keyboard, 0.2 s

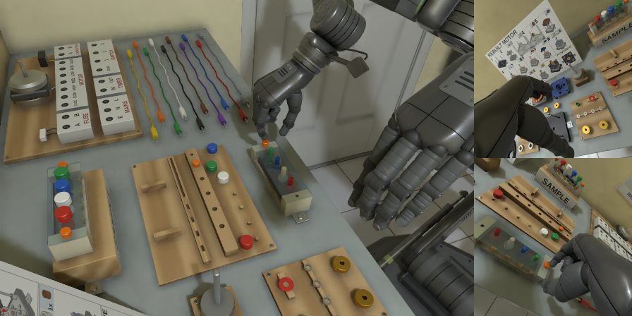R 80 453 573, -1 100 -1, -94 -1 -35, 13, tips 15 27 124, 15 66 126, 6 44 74, -10 40 66, -21 39 60. L 178 278 275, 0 100 0, 86 0 51, 96, tips 15 12 123, 21 -106 124, 4 -106 125, -13 -107 122, -28 -104 102. Camera 517, 1 67 74, 100 -2 0

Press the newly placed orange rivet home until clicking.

R> a19 r13 s7 x1
